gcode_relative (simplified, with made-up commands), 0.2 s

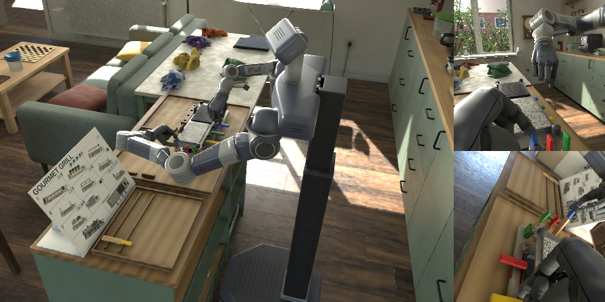R 361 -222 161, 0 0 -100, 26 96 0, 0, tips 21 44 80, 18 45 123, 6 43 75, -10 40 66, -23 39 59. L 486 15 176, -63 -35 -69, -6 91 -41, 4, tips 16 -33 124, 17 -59 125, 6 -45 63, -10 -43 56, -22 -42 50. Base. Camera -85 1356 1154, 20 -79 -58, -96 -27 3

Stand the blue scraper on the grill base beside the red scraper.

T2 G91 G1 X0.0 Y3.2 Z-2.8 A-1.0 B-0.7 C0.5 S0.0
